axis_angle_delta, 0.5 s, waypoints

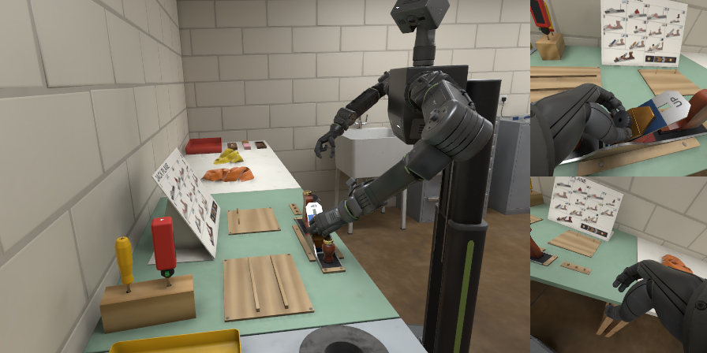R 347 -282 1027, -3 38 -93, 100 9 0, 32, tips 12 17 104, 20 62 105, 5 62 106, -8 34 56, -18 34 49. L 373 247 922, 19 -68 -70, -92 -38 11, 27, tips 12 -18 105, 20 -57 105, 4 -58 105, -9 -36 47, -18 -35 43. Base. Camera 381 1232 1357, 15 -95 -27, -99 -14 -3

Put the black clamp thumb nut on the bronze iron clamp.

right position: 0.0 0.0 0.0; gripper: 3.3; thumb: -0.1 0.0 0.0; index: 0.0 0.0 0.0; middle: 0.0 0.0 0.0; ring: 0.0 0.0 0.0; little: 0.0 0.0 -0.1
left position: -0.1 -0.3 0.0; rotation: 0.18 -0.65 -0.73 16.8; gripper: 1.2; thumb: 0.1 -1.1 -0.2; index: 0.0 0.6 -0.1; middle: 0.1 0.5 -0.2; ring: 0.0 0.1 0.0; little: 0.0 0.0 0.0
base: 0.0 0.0 0.0
